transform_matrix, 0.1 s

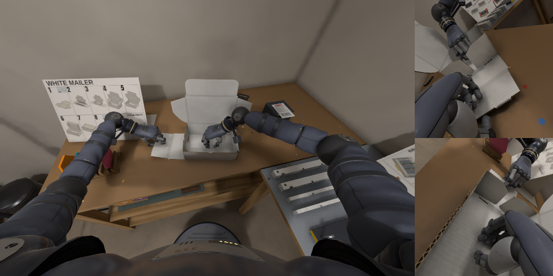R 521 -18 17, 0 2 -100, 2 100 2, 17, tips 15 33 123, 21 64 125, 4 66 125, -12 66 122, -27 68 110. L 532 254 4, 0 -26 -97, 2 97 -26, 19, tips 17 -24 107, 17 -71 108, 6 -44 74, -10 -40 66, -21 -39 60. Base. Head 1 52. Camera 123 2 587, 62 1 -79, 1 -100 0
right matrix: -1.000 0.020 0.002 0.521 0.020 1.000 0.018 -0.018 -0.002 0.018 -1.000 0.017; gripper: 0.017; thumb: 0.015 0.033 0.123; index: 0.021 0.064 0.125; middle: 0.004 0.066 0.125; ring: -0.012 0.066 0.122; little: -0.027 0.068 0.110
left matrix: -1.000 0.020 0.003 0.532 0.019 0.966 -0.260 0.254 -0.008 -0.260 -0.966 0.004; gripper: 0.019; thumb: 0.017 -0.024 0.107; index: 0.017 -0.071 0.108; middle: 0.006 -0.044 0.074; ring: -0.010 -0.040 0.066; little: -0.021 -0.039 0.060
base: 0.000 0.000 0.000
head: 0.010 0.906

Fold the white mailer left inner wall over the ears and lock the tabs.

right matrix: -1.000 0.017 -0.003 0.520 0.017 1.000 -0.004 -0.024 0.003 -0.004 -1.000 0.004; gripper: 0.024; thumb: 0.015 0.024 0.125; index: 0.021 0.063 0.125; middle: 0.004 0.066 0.126; ring: -0.012 0.065 0.122; little: -0.028 0.067 0.110
left matrix: -1.000 0.018 -0.003 0.533 0.018 0.964 -0.265 0.242 -0.002 -0.265 -0.964 0.013; gripper: 0.018; thumb: 0.017 -0.024 0.106; index: 0.016 -0.071 0.108; middle: 0.006 -0.043 0.074; little: -0.022 -0.039 0.060
base: 0.000 0.000 -0.001
